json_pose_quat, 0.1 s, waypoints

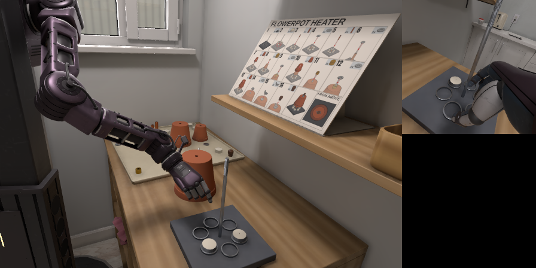R -173 -562 896, 6 -46 -89, -88 -44 17, 34, tips 13 7 105, 13 71 106, 5 36 62, -8 34 55, -18 33 50. Base. Camera -763 -464 1319, 92 -13 -37, -12 -99 5
{"arm": {"position": [-0.173, -0.562, 0.896], "rotation": [0.186, 0.836, -0.495, 0.147], "gripper": 0.034, "thumb": [0.013, 0.007, 0.105], "index": [0.013, 0.071, 0.106], "middle": [0.005, 0.036, 0.062], "ring": [-0.008, 0.034, 0.055], "little": [-0.018, 0.033, 0.050]}, "base": [0.000, 0.000, 0.000]}

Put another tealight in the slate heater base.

{"arm": {"position": [-0.107, -0.561, 0.928], "rotation": [0.172, 0.908, -0.366, 0.112], "gripper": 0.035, "index": [0.013, 0.072, 0.106], "ring": [-0.008, 0.033, 0.055], "little": [-0.017, 0.033, 0.049]}}
